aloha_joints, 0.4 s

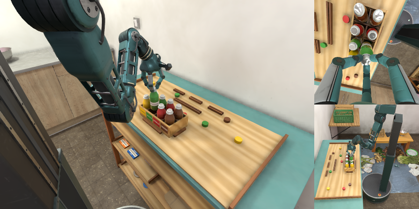R joints -57 16 125 -35 -108 -146, 335 287 205, 5 2 -100, -100 -4 -5, 19, tips 0 -19 152, 15 9 152, -15 9 152. Torso joints 837. Base. Camera 102 -350 577, 30 77 -57, 92 -39 -4
[-0.998, 0.279, 2.178, -0.614, -1.892, -2.541, 0.13, 0.000, -0.019, 0.152, 0.015, 0.009, 0.152, -0.015, 0.009, 0.152, 0.837, 0.000, 0.000, 0.000]

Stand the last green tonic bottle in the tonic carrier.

[-0.990, 0.280, 2.139, -0.601, -1.894, -2.528, 0.03, 0.000, -0.004, 0.145, -0.005, 0.000, 0.140, 0.004, -0.002, 0.140, 0.837, 0.000, 0.000, 0.000]
